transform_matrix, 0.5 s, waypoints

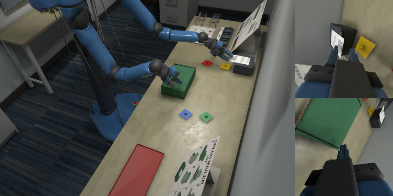R 612 -108 956, 40 50 -77, 48 60 64, 0. L 812 288 898, 87 1 -50, -50 -1 -87, 37. Base. Camera 969 -1069 1923, -36 58 -73, 89 44 -8
right matrix: -0.782 0.477 0.400 0.612 0.623 0.600 0.502 -0.108 0.000 0.642 -0.767 0.956; gripper: 0.000
left matrix: 0.013 -0.501 0.865 0.812 -1.000 -0.007 0.011 0.288 0.000 -0.866 -0.501 0.898; gripper: 0.037
base: 0.000 0.000 0.000

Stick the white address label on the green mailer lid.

right matrix: -0.782 0.477 0.400 0.612 0.623 0.600 0.502 -0.108 -0.001 0.642 -0.766 0.957
left matrix: 0.022 -0.501 0.865 0.836 -1.000 -0.010 0.020 0.288 -0.001 -0.865 -0.501 0.901; gripper: 0.009
base: 0.000 -0.001 0.000
